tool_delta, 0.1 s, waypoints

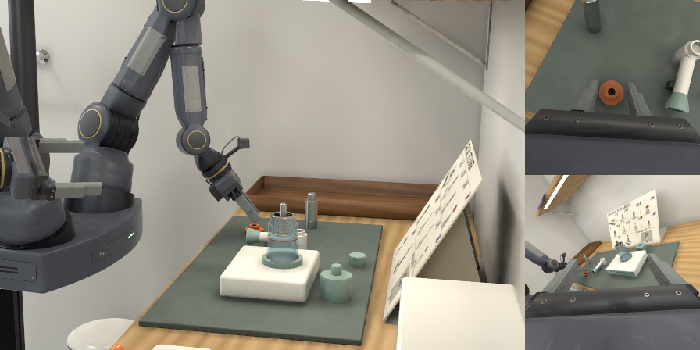R -286 264 1298, 88 7 46, 40 41 -82, 110. L -15 480 1844, 62 78 7, 10 1 -100, 44. Base. Camera 1343, 0 21 98, 100 -1 0

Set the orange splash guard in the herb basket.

R500500500500500500500 L489501518499500499500 B500501500
